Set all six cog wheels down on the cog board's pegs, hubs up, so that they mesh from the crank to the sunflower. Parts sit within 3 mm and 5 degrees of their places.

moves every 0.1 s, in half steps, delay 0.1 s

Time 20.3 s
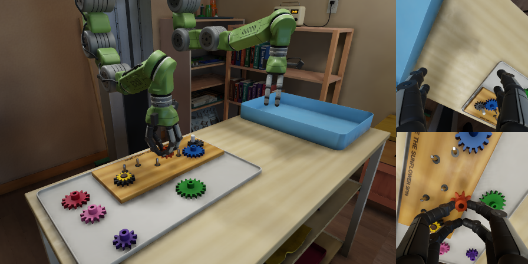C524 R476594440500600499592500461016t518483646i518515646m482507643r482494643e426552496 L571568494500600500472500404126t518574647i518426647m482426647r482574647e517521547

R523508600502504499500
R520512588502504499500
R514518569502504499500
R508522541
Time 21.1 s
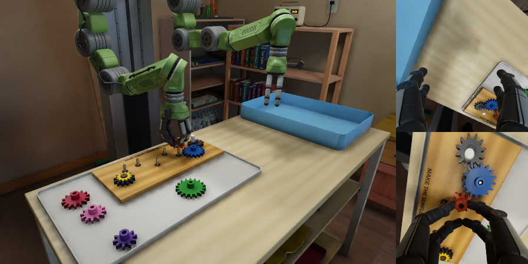C524 R482600461500600500591500458016t518483646i518515646m482507643r482494643e421557506 L571568494500600500472500404126t518574647i518426647m482426647r482574647e517521547

R498498501
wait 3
R498500499
hold
hold
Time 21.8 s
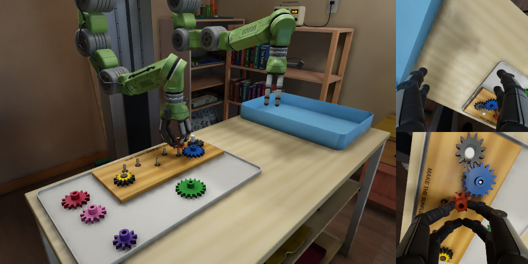C524 R482600461500600500591500458016t518483646i518515646m482507643r482494643e421557506 L571568494500600500472500404126t518574647i518426647m482426647r482574647e517521547

hold
R500504500500498500500
R502510499500494500500
R502514499500494500500
R502516499498494501500
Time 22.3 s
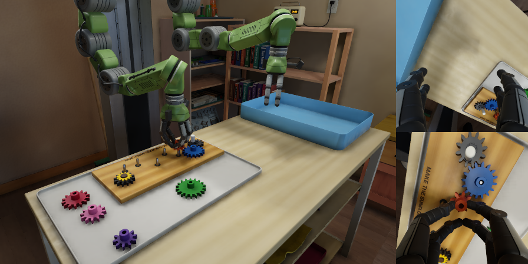C524 R482602461500600500592500461016t518483646i518515646m482507643r482494643e422557505 L571568494500600500472500404126t518574647i518426647m482426647r482574647e517521547

R500516500
R499516502500498500500
R498516501
R498518501
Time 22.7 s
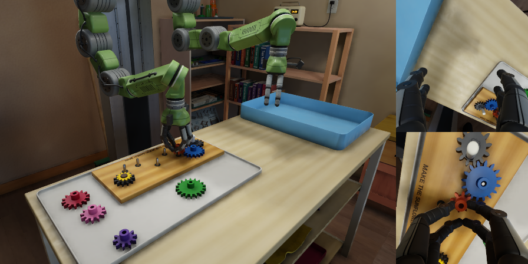C524 R482605461500600500593500463016t518483646i518515646m482507643r482494643e422558506 L571568494500600500472500404126t518574647i518426647m482426647r482574647e517521547

R498516501
R498512501
R498506501
hold
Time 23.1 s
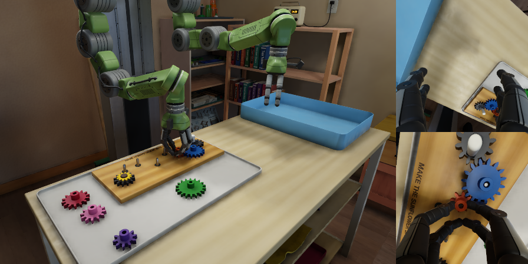C524 R482609461500600500593500463016t518482646i518514646m482507643r482494643e421559506 L571568494500600500472500404126t518574647i518426647m482426647r482574647e517521547

hold
Rt500505498i500493497m500498499r500502499
R498500501t500499500i500499500m500499500r500501500
Ri500501500m500501500r500499500
Rt500499500i500502500m500502500r500498500
Rt500498500i500502500m500503500r500497500
R499496502t500497500i500503500m500503500r500497500
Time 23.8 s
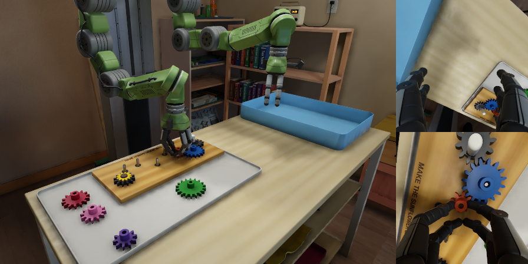C524 R482609461500600500593500463020t518480647i518517647m482509643r482493643e421559506 L571568494500600500472500404126t518574647i518426647m482426647r482574647e517521547

R498480501t500494500i500507500m500510502r500489502
R494464495t500497500m500512503r500487503
R472460475i500505500m500511503r500488503
R445466454
